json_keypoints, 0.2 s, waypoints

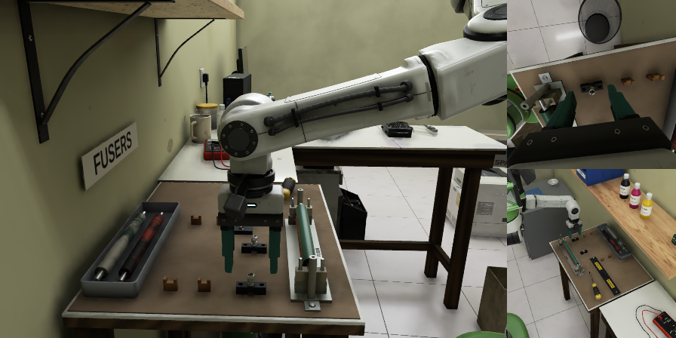R 742 289 55, 0 0 -100, 100 3 0, 59. Base. Camera 698 876 398, 7 -95 -31, -100 -7 0
{"arm": {"points": [742.7, 289.6, 175.1, 703.0, 287.8, 55.2, 781.8, 290.1, 55.0]}, "base": [0.0, 0.0, 0.000]}

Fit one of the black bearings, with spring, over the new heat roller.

{"arm": {"points": [742.4, 289.2, 167.1, 703.0, 287.6, 47.1, 781.8, 290.3, 47.1]}, "base": [0.1, 0.1, 0.000]}
